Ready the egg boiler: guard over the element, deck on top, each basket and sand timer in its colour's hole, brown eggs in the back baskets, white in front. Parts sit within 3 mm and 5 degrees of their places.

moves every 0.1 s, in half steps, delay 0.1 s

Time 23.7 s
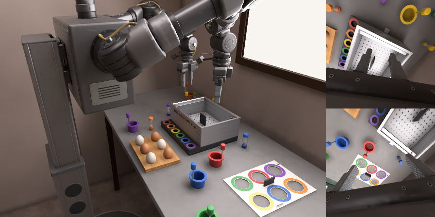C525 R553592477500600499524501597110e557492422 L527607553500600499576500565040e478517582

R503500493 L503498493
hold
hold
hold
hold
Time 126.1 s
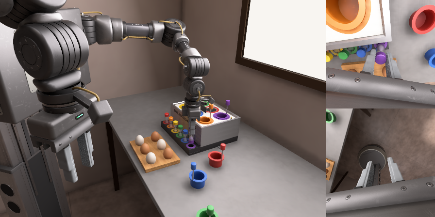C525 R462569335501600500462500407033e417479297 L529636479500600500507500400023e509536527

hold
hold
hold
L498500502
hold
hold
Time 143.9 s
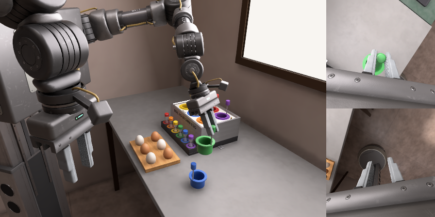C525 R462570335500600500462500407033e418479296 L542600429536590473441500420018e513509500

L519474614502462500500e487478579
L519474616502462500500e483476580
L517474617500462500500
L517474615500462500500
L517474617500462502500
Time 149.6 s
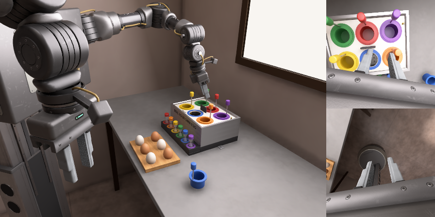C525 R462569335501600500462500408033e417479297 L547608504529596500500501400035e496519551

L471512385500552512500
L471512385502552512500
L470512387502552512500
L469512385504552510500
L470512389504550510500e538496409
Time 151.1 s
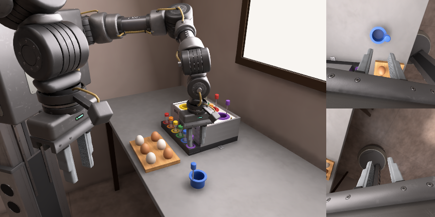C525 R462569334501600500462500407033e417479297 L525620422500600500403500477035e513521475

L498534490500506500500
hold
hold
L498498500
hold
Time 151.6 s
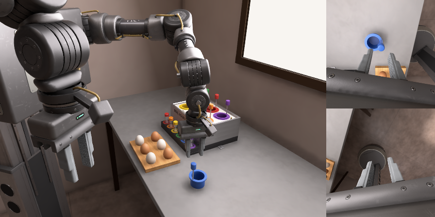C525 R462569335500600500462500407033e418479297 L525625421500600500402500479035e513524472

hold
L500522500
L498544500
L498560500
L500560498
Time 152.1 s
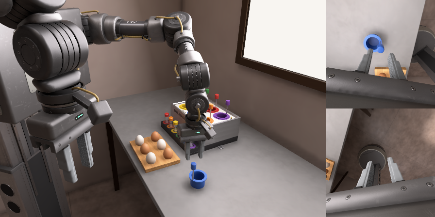C525 R462569335500600500462500408033e417479297 L525632421500600500402500479035e512530471

L500552500
L500536500
L500518500
hold
hold
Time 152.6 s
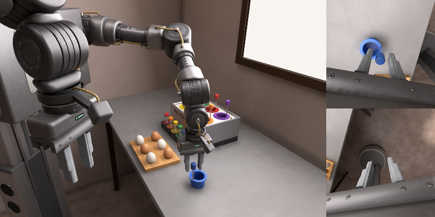C525 R462569335500600500462500408033e417479297 L525640420500600500402500479035e512536469

hold
L500500500500500500494
hold
L500500500500500500494
hold
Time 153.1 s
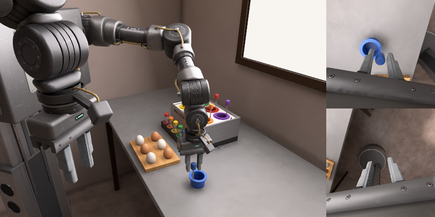C525 R462569335500600500462500408033e417479297 L525640420500600500402500479026e512536469

L498500500500500500494
hold
L500500500500500500494
hold
L500496502
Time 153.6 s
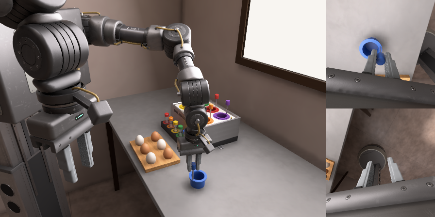C525 R462569335500600500462500408033e417479297 L525640420500600500402500479019e512536469

L501474504500498500500
L502450510500492500494
L505434530500476500500
L509432553500458500500
L514436575500442500500
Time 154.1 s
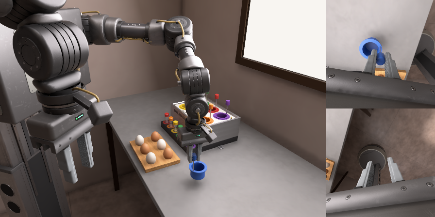C525 R462570334500600500462500408033e417479297 L526627428500600500409500459018e514528478

L518446584500434500500
L516452589500430500500
L516452587500430502500e500468587
L516452587500430502500
L516450587502430500500
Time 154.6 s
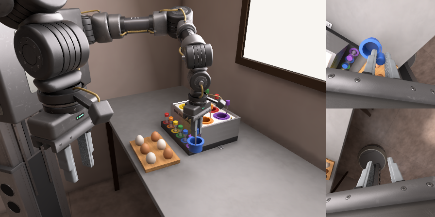C525 R462570335500600500462500408033e417480297 L530614450500600499449499414018e515520501

L516452587502432500500e487460579
L516452587500430500500e482458578
L516458589500430500500e480472576
L517464590500428500500e477474571
L519474592500426502500e474472567
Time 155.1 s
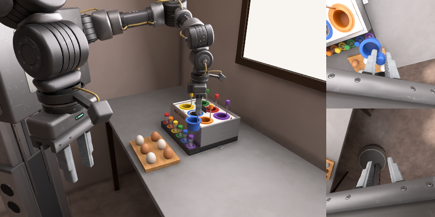C525 R462570335500600500462500408033e418479296 L535603473500600500510500400018e510512522

L519480592500424500500
L517488592502424500500
L517490594500426500500
L517490594500426500500
L518490596500424500500e469496556
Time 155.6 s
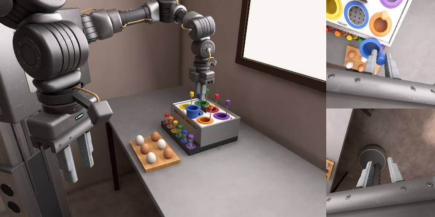C525 R462569335500600500462500408033e418479296 L539600497500600499570500429018e502512539

L517490592502426500500e471488545
L519488592502426500500e471492543
L516496587500428500500e474502539
L514508577500436500500
L511526555500456500500
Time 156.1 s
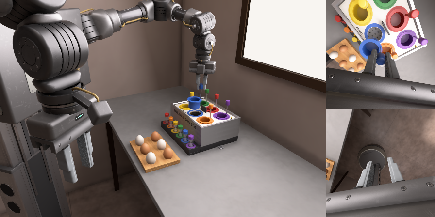C525 R462569335501600500462500408033e417480297 L543600519500600499598500482018e495511550

L507538531502476500500
L502530512
L500512500
hold
hold
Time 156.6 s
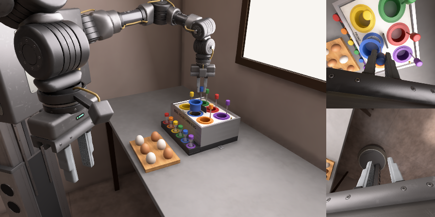C525 R462570335500600500462500408033e417480297 L544605521500600500599500488018e495515551

hold
L500512500498496500500
L500524498498494500500
L500536498
L500540498
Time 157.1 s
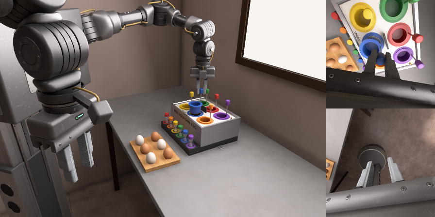C525 R462569335500600500462500407033e417480297 L544609521500600499600500491018e496517551

L500544500
L498542500
L498534500
L500524500
L500512500
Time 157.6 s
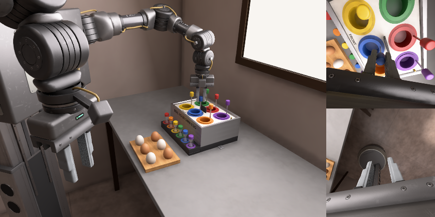C525 R462569335500600500462500407033e417480297 L544619521500600500600500491018e497522550

hold
hold
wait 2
L500500500500498500517
hold
hold
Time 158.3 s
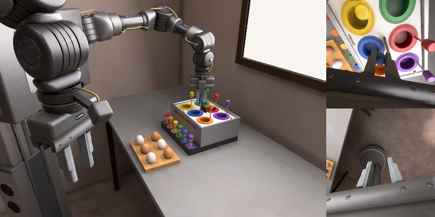C525 R462569335500600500462500408033e417480297 L544619521500600500600500492024e497522550

hold
hold
hold
L498488500
L498464500
L493444495
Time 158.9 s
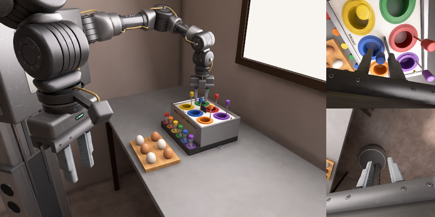C525 R462569335500600500462500408033e417480297 L544615521500600499600500492035e497521550

L482440487e489468510
L461460472e488474512
L438492455
L420520442
L412532435
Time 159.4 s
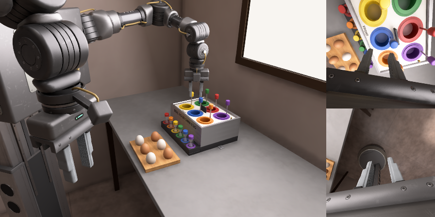C525 R462569335500600500462500408033e418479296 L532610512500600500600500492035e494517553

L409536436
L409534436
L408534434e522514472
L410534434
L410534436
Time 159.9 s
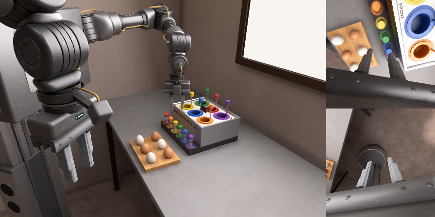C525 R462569335500600500462500408033e418479297 L509619496501600500600499492035e498522548

L410534436
L410536436
L410534436e544534408
L413536437e542542396
L415542439e538550386
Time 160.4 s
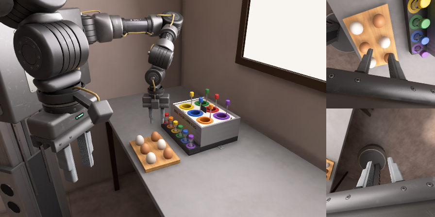C525 R462569335500600500462500407033e418479297 L486628479500600500600500492035e509531528

L431548450
L459552470
L482544489
L494524499
hold
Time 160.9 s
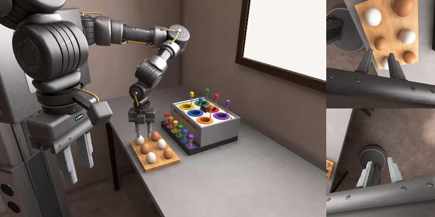C525 R462569335500600500462500407033e417479297 L476639472500600500600500492035e512543514

hold
hold
hold
hold
L502534502500502500513
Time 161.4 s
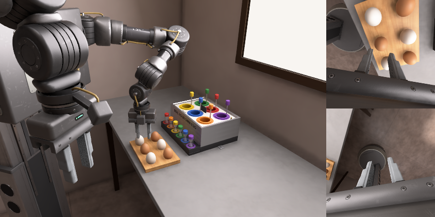C525 R462569335500600500462500408033e417479297 L476639472500600500600500492035e512543514

L502564502
L500572502
L500556500
L500532500
hold
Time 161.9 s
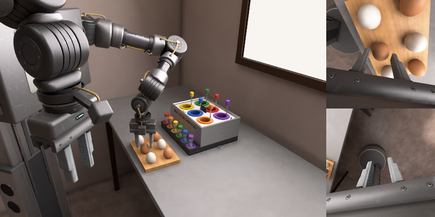C525 R462569335500600500462500408033e417480297 L477652472500600500600500491048e509554516

hold
hold
hold
L500500500500500500496
hold
L500500500500500500496
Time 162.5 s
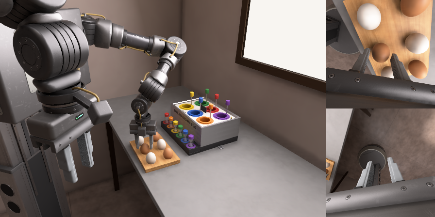C525 R462569335500600500462500408033e417480297 L476652472500600500600500491044e509554516

L500500500500500500496
L500500500500500500496
L500500500500500500496
hold
L500498500500500500496
L500486502
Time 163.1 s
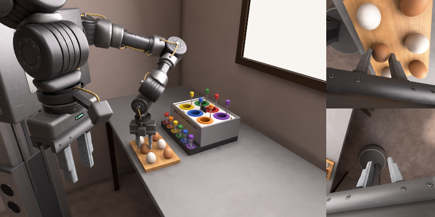C525 R462569335500600500462500407033e417479297 L477652472500600500600500491039e509554516

L500466502
L511442504500504500500e512446500
L530422511500510500500
L554420522500516500500
L574432531500524500500
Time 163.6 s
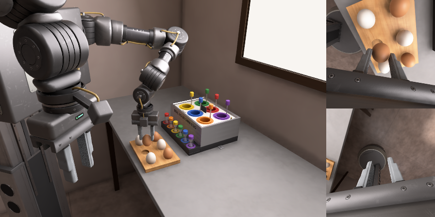C525 R462570334500600500462500408033e418479296 L484636475500600500598500483039e511540521

L587444535502528500500
L593448536502530500500
L593446538500530500500
L591446536500530500500
L591448536500532500500e481452533
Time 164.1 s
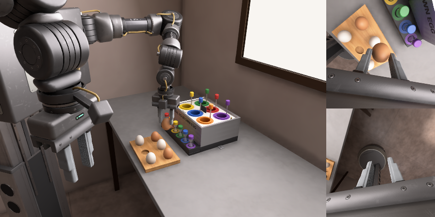C525 R462569335500600500462500407033e418479296 L508622485499600500590500457039e505526537

L593448536500532500500
L593448538500530498500
L595446537502530498500
L593448536502530500500
L591448536500532500500
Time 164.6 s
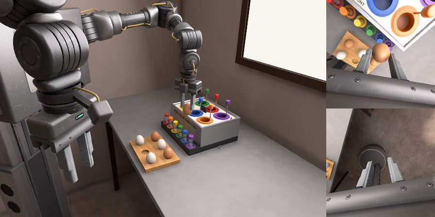C525 R462569335501600500462500408033e418479297 L529610493499600500577500436039e502516541

L591450536500532500500
L595452537502532498500e508468474
L597468537502532498500e516476461
L599492539500534498500e524496449
L593526538500532500500e529520443
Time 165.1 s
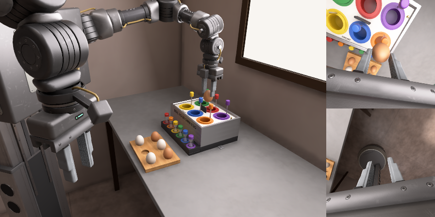C525 R462569335501600500462500408033e418479297 L554601503499600499556500417039e505511534

L580560532502526500500e532548438
L554576522502518498500e525562455
L528574512502510498500
L509550505
L500524502
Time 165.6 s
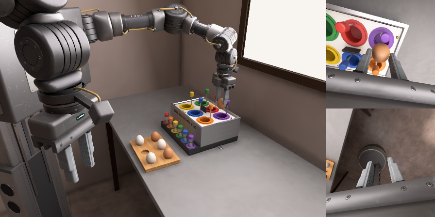C525 R463569335500600500462500407033e418479296 L566616508500600500544500410039e511522523

hold
hold
hold
L506522501
L511542504
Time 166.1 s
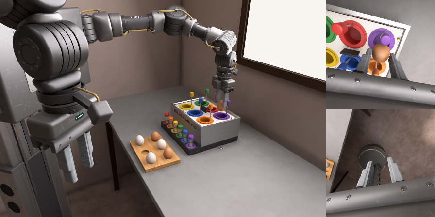C525 R462569335501600500462500407033e418479296 L567619508500600500544500410039e511524522

L509558503e505552479
L504556501e504554487
L500548500e500540490
L498534500
L498516500
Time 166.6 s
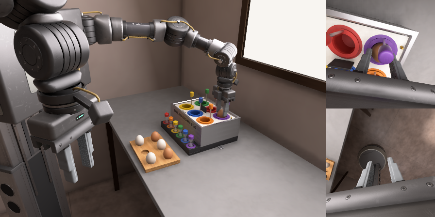C525 R462569335500600500462500408033e417479297 L568631509500600500544500410039e512534518

hold
hold
hold
L502500500498502500510
L500500500498502500506
L500500500500500500500
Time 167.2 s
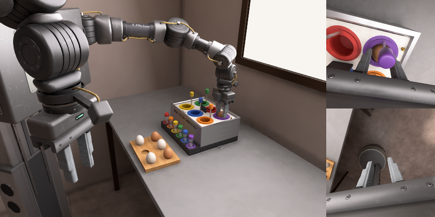C525 R462569335500600500462500408033e417479297 L568631509500600499543500410046e512535518

hold
L500486500
L498462500
L500432500
L498408500
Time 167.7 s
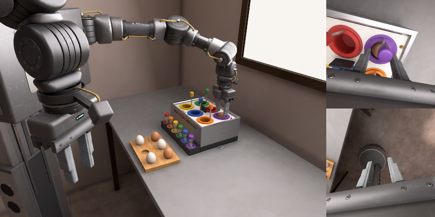C525 R462569335500600500462500407033e418479297 L568622509500600500543500410045e512530520

L493400497
L484412490500496502500
L464446476500492502500
L441482459500486500500
L420510446500482500500
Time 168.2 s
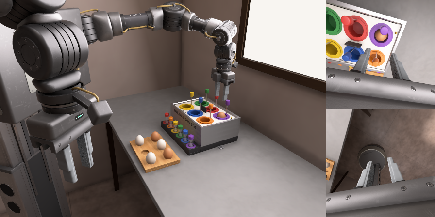C525 R462570334500600500462500407033e418479297 L561607504500600500548500412045e508519529

L411524441500480500500e486508537
L409532438498480500500e491514522
L411536438498480502500
L413540439498480502500
L413542439500480502500
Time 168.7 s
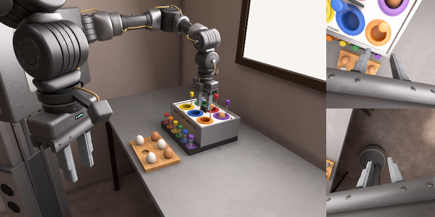C525 R462570335500600500462500408033e418479296 L536616487500600500564500423045e506523534

L413542439500480500500
L411542439500480500500
L411540439498480500500
L413540441498480500500e515530457
L415544441500480500500
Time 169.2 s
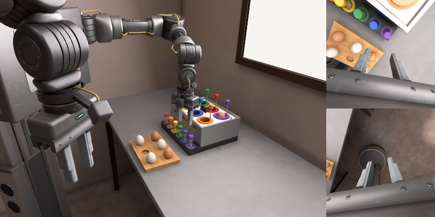C525 R462569335500600500462500408033e418479296 L514626471501600500577499436045e509531527

L420548446500480502500
L434552456500484502500
L461554474
L482544489498496500500
L493522497
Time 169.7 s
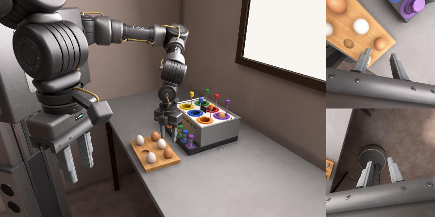C525 R462570334500600500462500408033e418479296 L502638463500600500583500444045e511542517

hold
hold
hold
L502532500500500500503
L502564502
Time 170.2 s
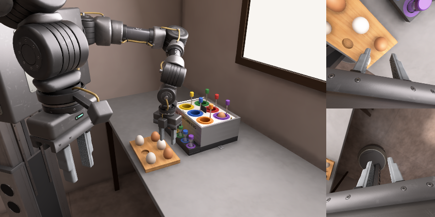C525 R462569335501600500462500407033e418479296 L502640463500600500583500444045e511544517

L501572504
L500556502
L498532500
hold
hold
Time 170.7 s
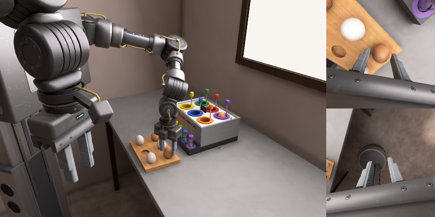C525 R462569335501600500462500408033e418479296 L502652464500600500583500444048e509552516

L500498500
hold
hold
hold
hold
L500500500502500500496
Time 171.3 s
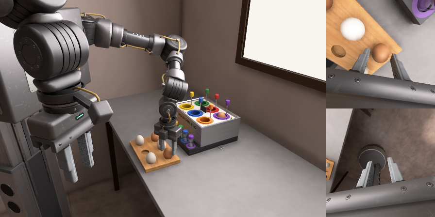C525 R462569335500600500462500408033e418479296 L502652464500600500583500444048e509552516

Le503496493
L500500500500500500500
L500500500500500500496
hold
L500500500500500500496
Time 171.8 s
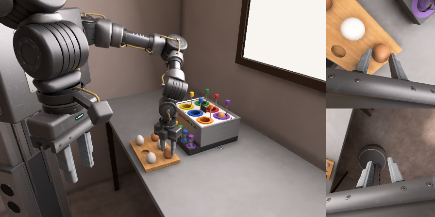C525 R462569335500600500462500407033e418479297 L503652464500600500583500444041e510552515

hold
L500500500500500500496
L500496500
L500476500
L503452504
L515430516500504500500
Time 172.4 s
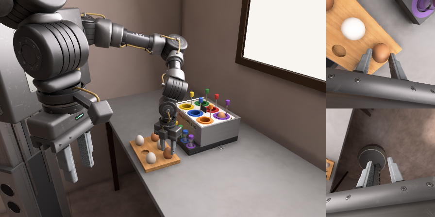C525 R462569335500600500462500408033e418479297 L503648464500600500583500444039e510549516

L526420532500508500500e502434540
L543422552500512500500
L555432566500516500500
L562440571500516502500
L563444573500516502500
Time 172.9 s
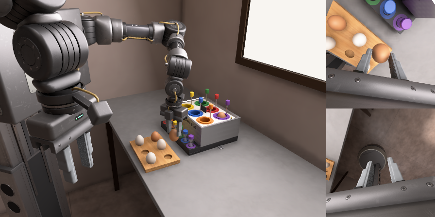C525 R462569335500600500462500408033e417480297 L514629477500600500576500435039e508534531

L563444573500518500500
L562444571500518498500
L562442571500516500500e476454542
L562442571502516500500e481448531
L562442571502518500500e482446525
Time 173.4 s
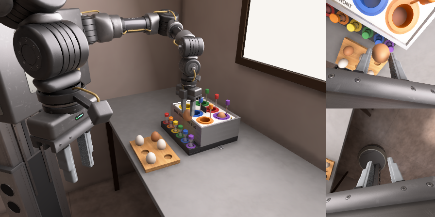C525 R462569335501600500462500408033e418479296 L528616494499600499567500425039e502522543

L563442573500518500500e484456517
L563444573500516500500
L563450575502516500500
L567468578502518500500
L567496576500520500500
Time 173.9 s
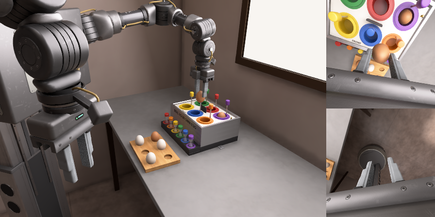C525 R462569335501600500462500407033e417479297 L546602515499600500553500415039e499514546

L562534569500518500500
L550564557502514498500
L530572536502508498500
L515562516
L503536504
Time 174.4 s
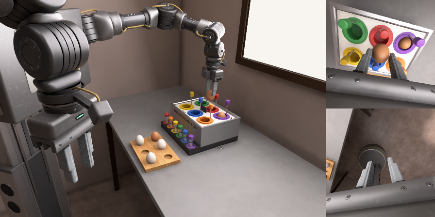C525 R463569335500600500462500408033e417479297 L557613527499600500544500410039e502522542

L498514500
L498500500500502500500
L498500500
hold
hold
